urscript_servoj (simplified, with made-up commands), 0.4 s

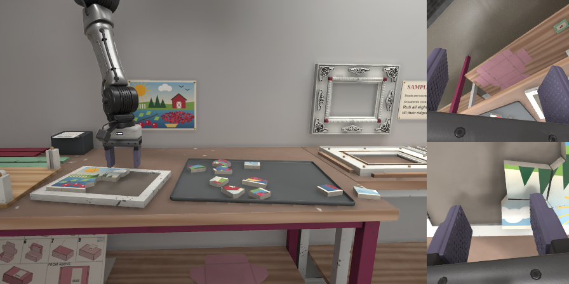R joints 42 65 -124 101 19 -31 -139, 165 -419 61, 0 0 -100, 74 -68 0, 61. L joints 48 -2 -61 69 40 -96 56, 525 -64 276, 0 0 -100, 0 -100 0, 94. Torso joints 677. Base. Camera 530 309 292, -68 -70 -21, -71 70 1
right: servoj([0.7311, 1.1314, -2.1725, 1.7646, 0.3271, -0.5450, -2.4332])
right: rq_move(89)
left: servoj([0.8362, -0.0285, -1.0650, 1.2050, 0.7001, -1.6826, 0.9828])
left: rq_move(0)
set_torso([0.677])
set_base([0.000, 0.000, 0.0000])

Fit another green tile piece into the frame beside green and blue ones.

right: servoj([0.5351, 1.1220, -2.1869, 1.8694, -0.0542, -0.6823, -2.4298])
set_base([0.000, 0.000, 0.0004])
